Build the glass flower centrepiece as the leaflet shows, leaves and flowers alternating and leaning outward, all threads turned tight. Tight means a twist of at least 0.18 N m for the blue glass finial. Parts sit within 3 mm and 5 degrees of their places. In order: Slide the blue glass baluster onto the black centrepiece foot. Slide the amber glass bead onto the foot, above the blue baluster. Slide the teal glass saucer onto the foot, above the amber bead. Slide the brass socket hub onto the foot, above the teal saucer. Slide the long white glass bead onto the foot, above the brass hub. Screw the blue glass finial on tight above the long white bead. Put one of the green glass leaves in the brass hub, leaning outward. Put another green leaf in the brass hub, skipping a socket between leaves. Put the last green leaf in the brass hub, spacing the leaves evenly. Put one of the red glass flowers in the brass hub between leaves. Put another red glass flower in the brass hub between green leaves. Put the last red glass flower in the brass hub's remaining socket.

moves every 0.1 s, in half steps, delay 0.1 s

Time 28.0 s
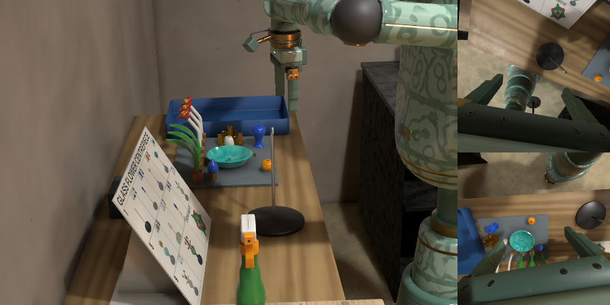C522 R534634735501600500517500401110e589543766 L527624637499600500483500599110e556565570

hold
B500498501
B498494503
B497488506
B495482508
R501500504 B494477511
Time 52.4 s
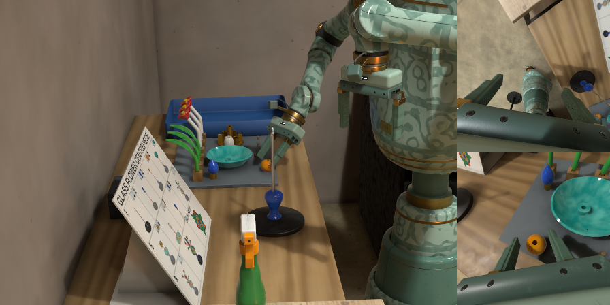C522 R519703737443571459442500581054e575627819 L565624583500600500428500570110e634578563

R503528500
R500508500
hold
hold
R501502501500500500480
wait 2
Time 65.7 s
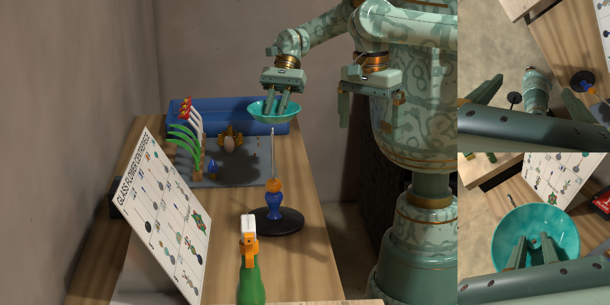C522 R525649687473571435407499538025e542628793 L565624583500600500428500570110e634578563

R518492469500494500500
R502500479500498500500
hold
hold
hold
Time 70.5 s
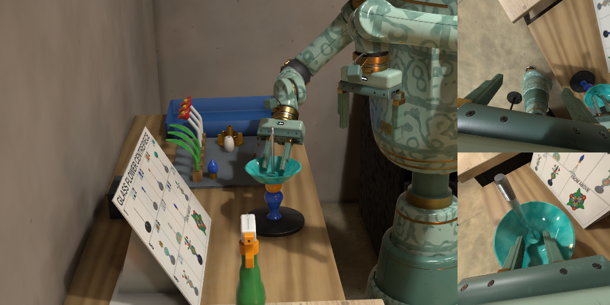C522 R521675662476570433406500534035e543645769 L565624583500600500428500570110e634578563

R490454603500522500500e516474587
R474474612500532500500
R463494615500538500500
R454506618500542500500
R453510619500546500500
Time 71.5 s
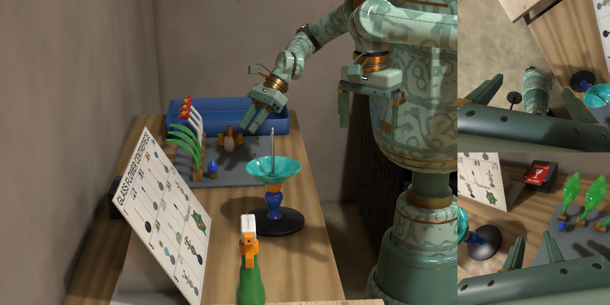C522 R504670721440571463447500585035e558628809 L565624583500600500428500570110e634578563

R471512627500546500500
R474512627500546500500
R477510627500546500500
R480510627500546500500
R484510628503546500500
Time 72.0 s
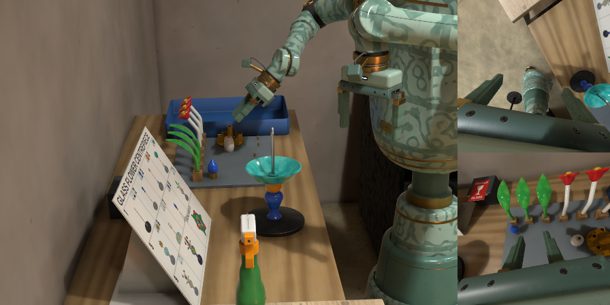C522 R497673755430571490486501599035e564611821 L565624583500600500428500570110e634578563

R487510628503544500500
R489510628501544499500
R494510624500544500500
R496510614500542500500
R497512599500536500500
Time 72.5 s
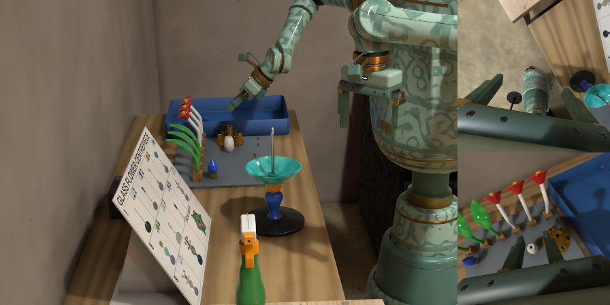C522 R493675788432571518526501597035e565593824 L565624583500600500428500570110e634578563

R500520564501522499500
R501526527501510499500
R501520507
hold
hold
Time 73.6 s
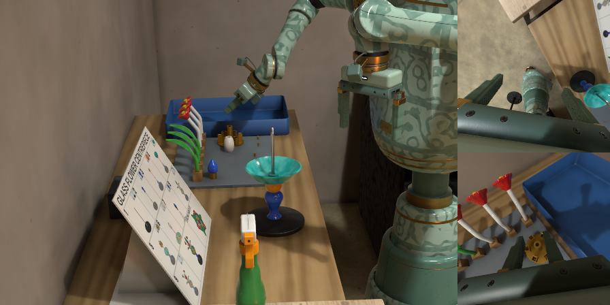C522 R492682800435571528539500592035e565595824 L565624583500600500428500570110e634578563

R491550503
R499564501
R501562501
R501550499
R501528499
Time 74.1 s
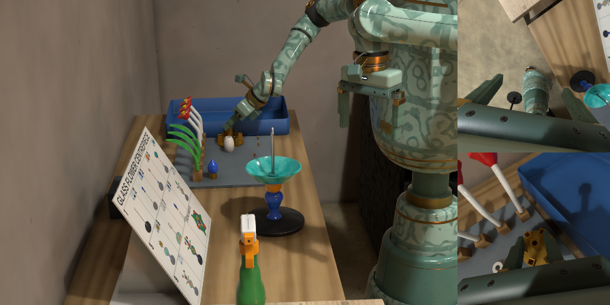C522 R490697800435571528539500592035e567610822 L565624583500600500428500570110e634578563

hold
hold
hold
R500498500500500500477
hold
hold
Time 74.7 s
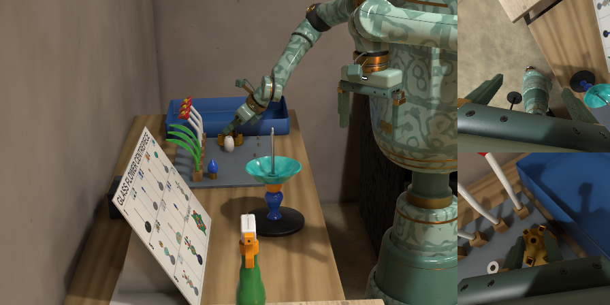C522 R490699800435571528539500592030e567614821 L565624583500600500428500570110e634578563

hold
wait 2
R501480501500500500490
R500458497
R496430482501496501500
R491412459500488503500
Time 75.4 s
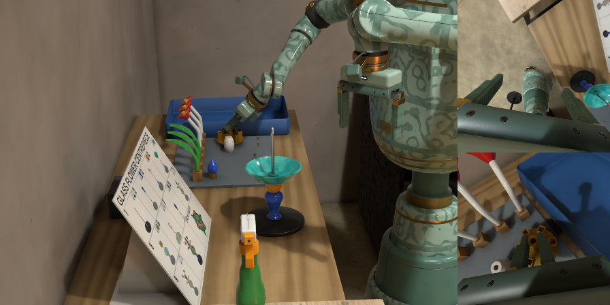C522 R490696800436571528539500592018e567610822 L564624584500600500428500570110e634578563

R486420427499478501500
R480438400500470500500
R479452385500466500500
R480454383500466503500
R486454384500466503500
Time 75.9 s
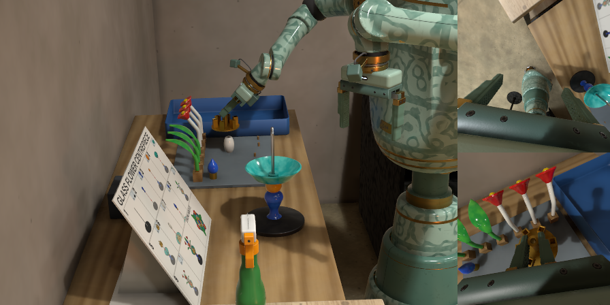C522 R487678779431571514520500598018e565606822 L565624583500600500428500570110e634578563

R490452382499464501500
R497452384500464500500
R504452386500464500500
R514452384499462501500
R521452386499462501500
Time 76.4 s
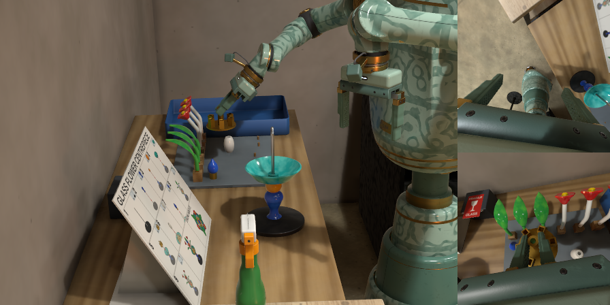C522 R485666748431571491487499599018e559618815 L565624583500600500428500570110e634577563

R531452388499462501500
R538452389499462501500
R545450394499464501500
R552452398500464500500
R561452401500462500500
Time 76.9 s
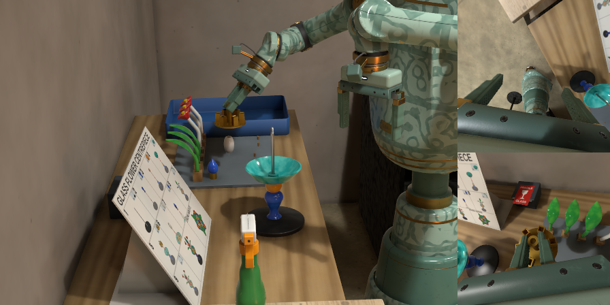C522 R494654719437571468454500589018e550625805 L565624583500600500428500570110e634577563

R566452404499462501500
R573454409499464501500
R579454412499466499500e464516435
R583456416499466499500
R583456419499466501500
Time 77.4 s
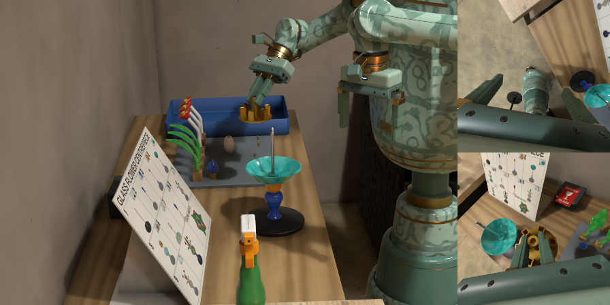C522 R512642694451571449428500569018e540629789 L565624583500600500428500570110e634577563

R576460426499470501500
R564466434499474499500
R534480449499484499500
R507492463500492500500
R496498482
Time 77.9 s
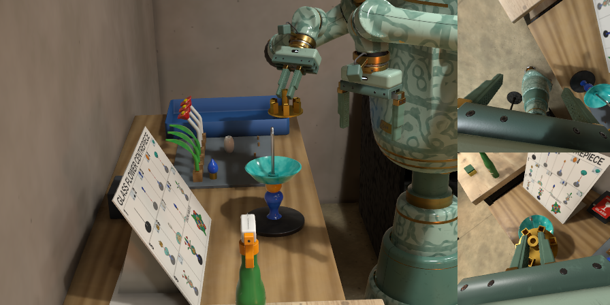C522 R529634675465571439413500549018e532628771 L565624583500600500428500570110e634577563

hold
R501498501
R501498501
R499498499
R493498487
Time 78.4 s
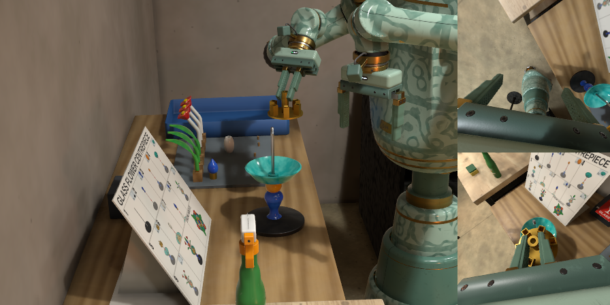C522 R529634673466571438412500548018e531629768 L565624583500600500428500570110e634577563

R485498476499500501500e501510475
R476498457
R469500447
R470500448499500501500
R476498457
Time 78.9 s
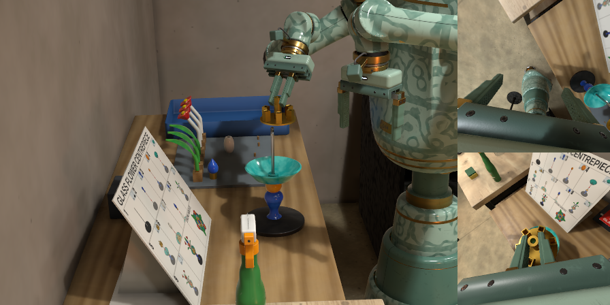C522 R523635662466571438412500548018e531630760 L565624583500600500428500570110e634577563

R487502474
R495506489
R500510497
R501512499
R501510499
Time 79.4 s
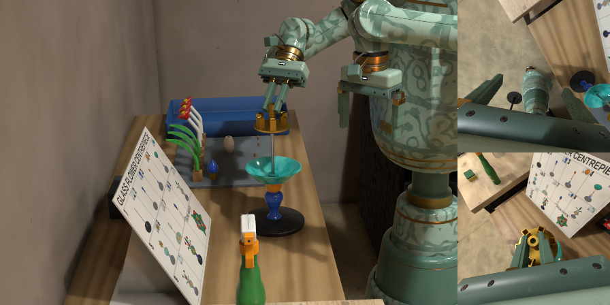C522 R520637657466570438412499548018e531631755 L565624583500600500428500570110e634577563

R501508501
hold
hold
hold
R501512501
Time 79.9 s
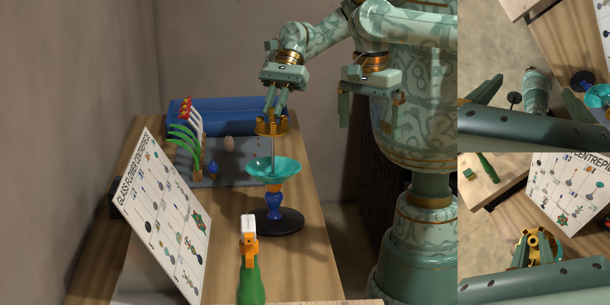C522 R520639657466570438412499548018e532632756 L565624583500600500428500570110e634577563

R501530501
R501552501e524534511
R501570501
R501580501
R501580501
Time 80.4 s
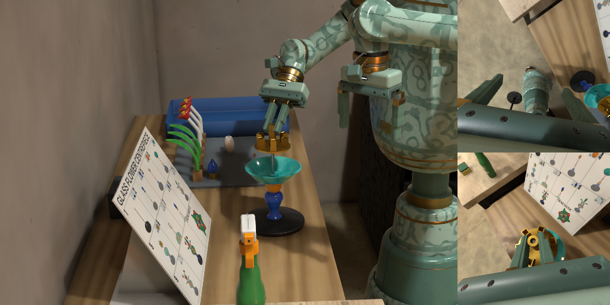C522 R520652657465570438412499548018e536639758 L565624583500600500428500570110e634578563

R501568501
R503556503
R503538503
R501522501
R501510501
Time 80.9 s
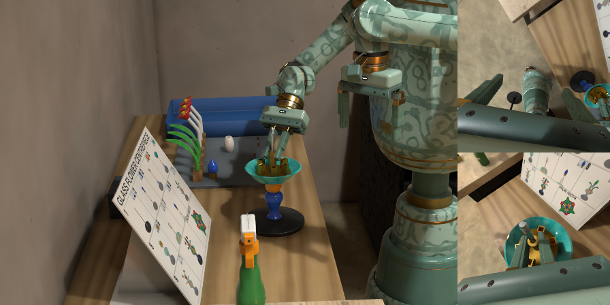C522 R520667657466570437412500548018e542645762 L565624583500600500428500570110e634578563

R501506501
hold
hold
R501508501503500500514
hold
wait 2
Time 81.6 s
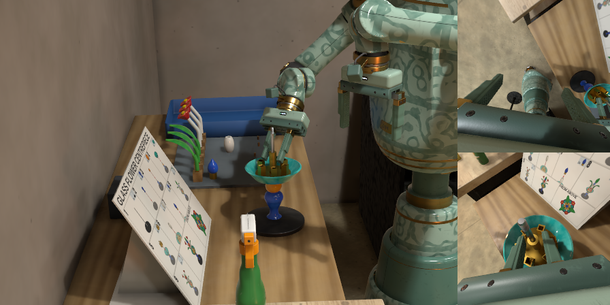C522 R520668657465570438412499548032e542645762 L565624583500600500428500570110e634578563

hold
hold
R509486516
R517474536500502500514
R518468571500508500500e511496558
R514470602500514500500e519492584
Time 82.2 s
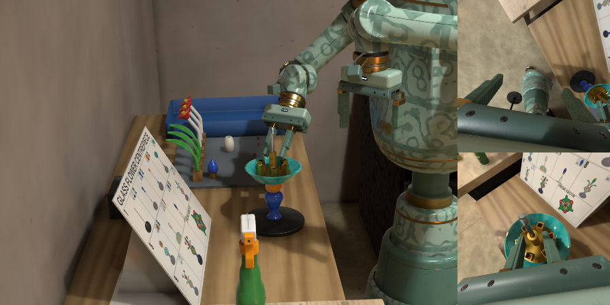C522 R522666661465570438412499548033e542645765 L565624583500600500428500570110e634578563

R495488620500522500500e527484604
R477510624500528500500e535478607
R467522625500532500500
R463526626501534499500
R463526626501536499500
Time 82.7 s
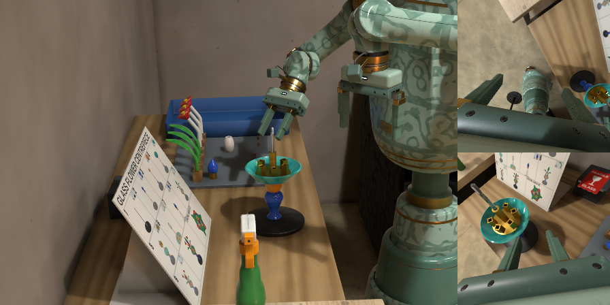C522 R519664691453570446424499565046e550640791 L565624583500600500428500570110e634578563

R461526625500534500500
R463526626500534500500
R463526626500534500500
R463526626500534500500
R464526625500534500500
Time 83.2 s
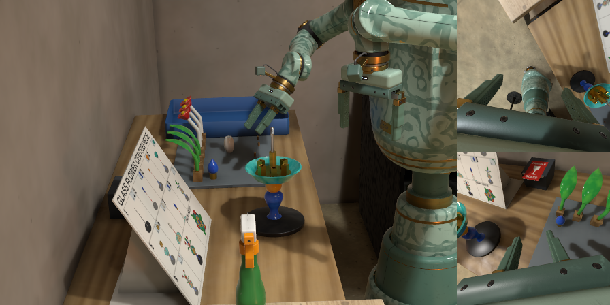C522 R508671724439570463448500586046e560624813 L565624583500600500428500570110e634578563

R464526625500534500500
R464526625501534499500
R465524626503534500500
R467524625501534501500
R469524618500532500500
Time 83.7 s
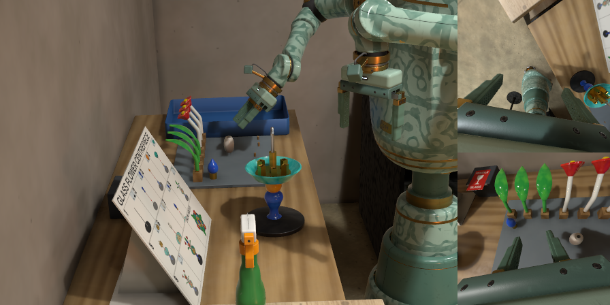C522 R498679757431571484477500597046e565605823 L565624583500600500428500570110e634578563

R473524603500528500500
R483528566500518500500
R494530531500510500500
R498520510
R501508501
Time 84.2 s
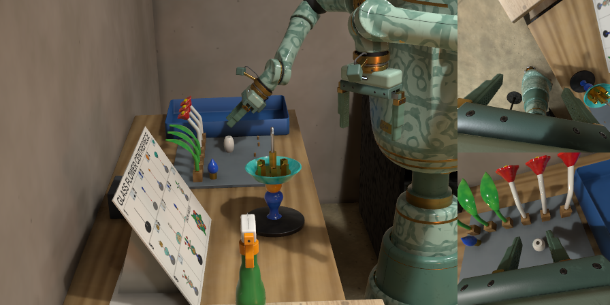C522 R492686779429571498497501600046e566601824 L565624583500600500428500570110e634578563

R501500499
hold
R500500500
R497506500
R493516498
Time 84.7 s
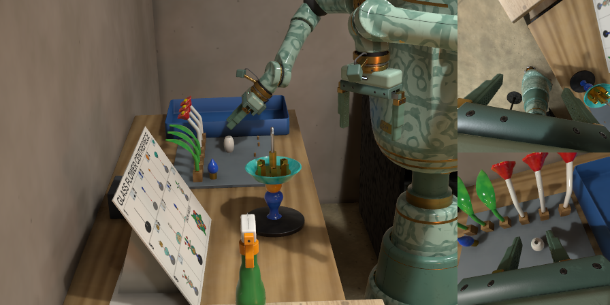C522 R492687779429571498498500600046e566602824 L565624583500600500428500570110e634578563

R489526497
R487536498
R492552500
R497564500
R501562499
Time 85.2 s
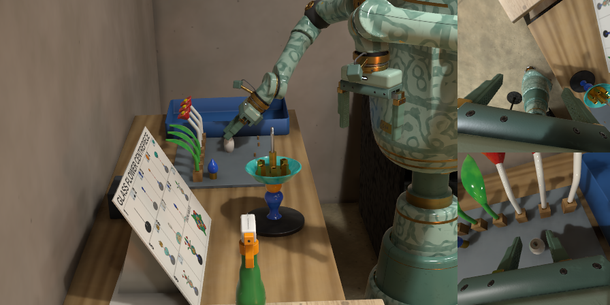C522 R489698779429571498498500600046e566611822 L565624583500600500428500570110e634578563

R503550500
R501528501
hold
hold
hold
R500500500500500500480
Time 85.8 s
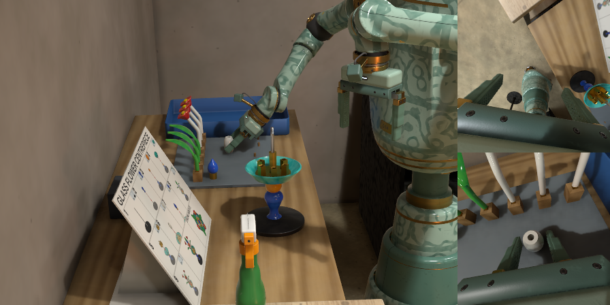C522 R490706779429571498498500600046e568621819 L565624583500600500428500570110e634578563

hold
hold
hold
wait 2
R501480499500500500490
R502456496
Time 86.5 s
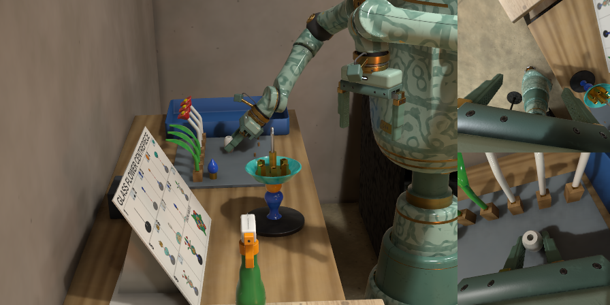C522 R490706779429571498498500600032e568621819 L565624583500600500428500570110e634578563

R502428482500494500500
R504412458500486500500
R508418427500476500500
R513434400500470500500
R516444389500466500500
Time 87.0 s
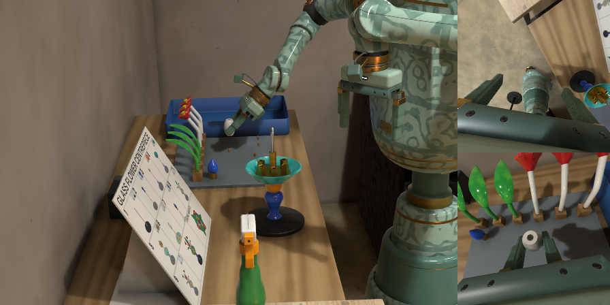C522 R491687767430571490485500599031e565609822 L565624583500600500428500570110e634578563

R519446386500464500500
R523446387500464500500
R524446389500466500500
R527448389497464500500
R530448389497464500500
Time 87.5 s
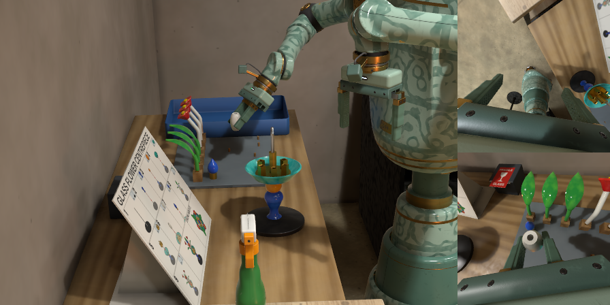C522 R497673737437571469455500589031e561613819 L565624583500600500428500570110e634578563

R534446391500464500500
R537444391500464500500
R540446394499466499500
R541446395499466499500e456538442
R547446395500464500500
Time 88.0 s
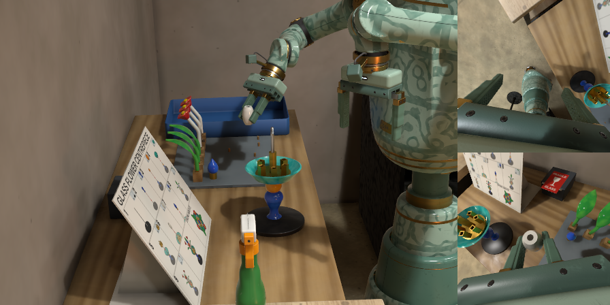C522 R507659709451571450429500570031e552622808 L565624583500600500428500570110e634578563

R548446397500464500500
R549446398499466499500
R552448401499466499500
R552450407500468500500
R546454415499470501500
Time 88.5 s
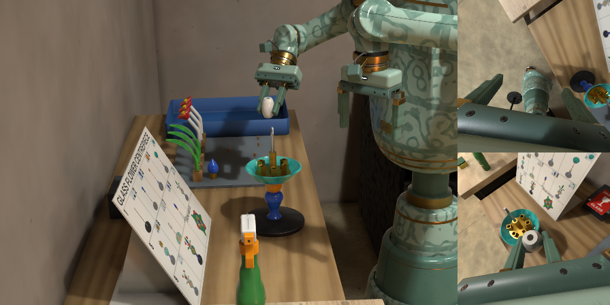C522 R520645682469571437410501544031e538628788 L565624583500600500428500570110e634578563

R526472434497480500500
R505490453499492499500
R499498476
R499500493
hold
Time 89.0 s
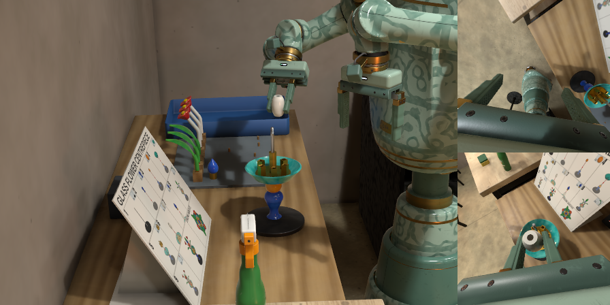C522 R524640668477571433406501533031e531627772 L565624583500600500428500570110e634578563

hold
hold
hold
R495500483e501510480
R487502466
R480504453
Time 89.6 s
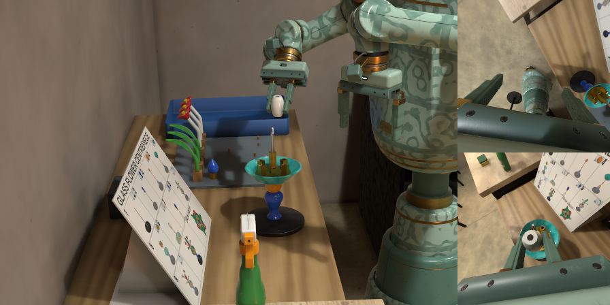C522 R524641667477571433406501533031e532628771 L565624583500600500428500570110e634578563

R479504451499500501500
R487506466
R496510484
R502512496
R503514497
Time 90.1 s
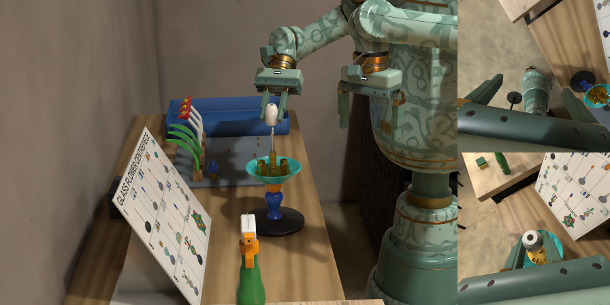C522 R520643657477571433406501533031e531630762 L565624583500600500428500570110e634577563

R501512499
R500510500
hold
hold
hold
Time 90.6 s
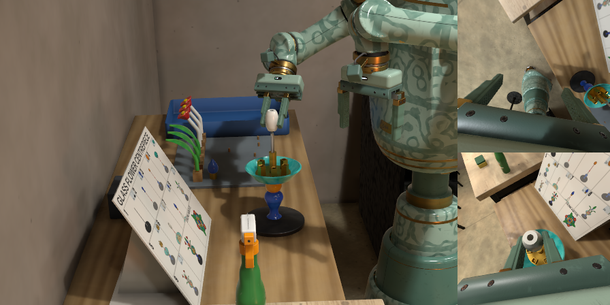C522 R520646657477571433406501533031e532631762 L565624583500600500428500570110e634577563

R501520501
R501542501
R500558500
R500562500
R500548500
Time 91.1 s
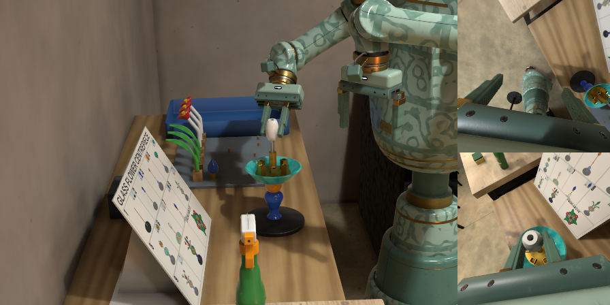C522 R520653657477571433406501533031e534635763 L565624583500600500428500570110e634577563

R501528501e514518503
hold
R501506501
hold
hold
